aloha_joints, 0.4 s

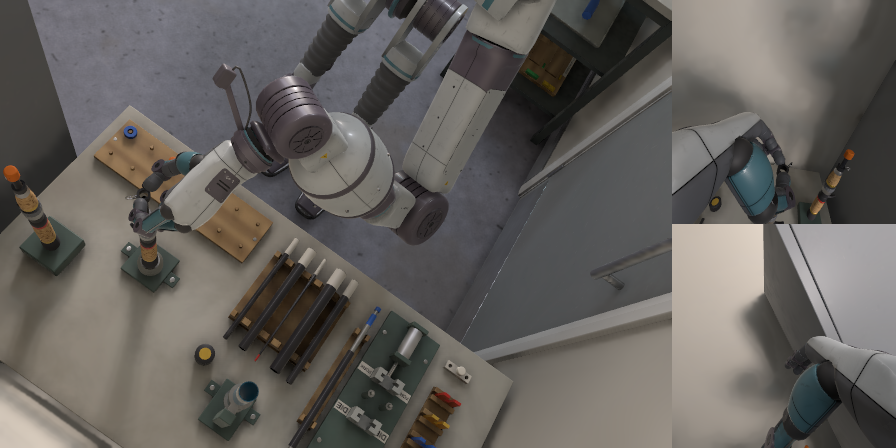R joints 90 62 -21 137 -121 78 -72, 586 -191 1483, 54 72 -43, 84 -48 25, 119, tips 21 -14 152, 30 130 154, 6 130 155. L joints 54 16 -23 125 17 -92 75, 719 32 1104, 30 -60 -74, -90 -43 -3, 5, tips 24 -39 133, 27 -73 135, 9 -56 81. Torso joints 486. Camera 930 294 1957, -41 -4 -91, -62 74 25
[0.949, 0.286, -0.396, 2.177, 0.295, -1.614, 1.309, 0.04, 0.024, -0.039, 0.133, 0.027, -0.073, 0.135, 0.009, -0.056, 0.081, 1.573, 1.078, -0.368, 2.399, -2.115, 1.362, -1.265, 1.00, 0.021, -0.014, 0.152, 0.030, 0.130, 0.154, 0.006, 0.130, 0.155, 0.486]

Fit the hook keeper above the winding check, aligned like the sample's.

[0.930, 0.288, -0.398, 2.176, 0.287, -1.594, 1.307, 0.01, 0.025, -0.042, 0.132, 0.027, -0.071, 0.134, 0.009, -0.056, 0.081, 1.573, 1.077, -0.368, 2.399, -2.115, 1.362, -1.265, 1.00, 0.021, -0.014, 0.152, 0.030, 0.130, 0.154, 0.006, 0.130, 0.155, 0.486]
